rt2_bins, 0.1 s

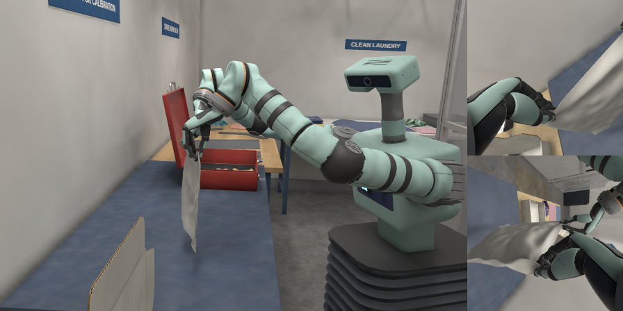R 658 -82 303, 58 1 -81, -1 100 0, 0, tips 12 34 105, 18 45 106, 4 45 107. L 661 96 303, 0 0 -100, -100 1 0, 0, tips 11 -35 105, 19 -39 105, 5 -41 107. Base. Camera 824 1037 528, -25 -94 -23, -97 25 4

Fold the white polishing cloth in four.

0 128 128 128 128 128 128 255 128 128 128 128 128 128 128 128 128 128 128 128 128 128 128 253 128 128 128 128 128 128 128 128 128 128 128 128
